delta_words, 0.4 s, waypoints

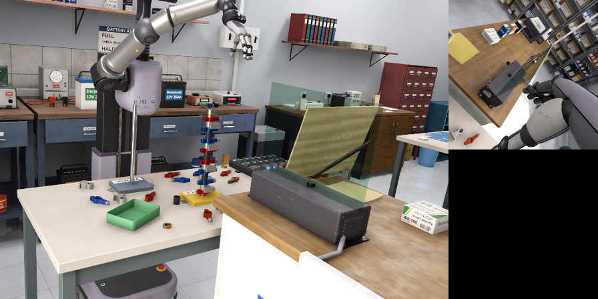R 60 45 1415, 0 100 0, 59 0 -81, 81, tips 13 -10 103, 18 89 104, 3 90 105, -11 90 102. Base. Camera 586, 3 26 97, 100 -10 0

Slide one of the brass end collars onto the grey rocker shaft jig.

R close 18i496500500m501449465r501445468 B500500500
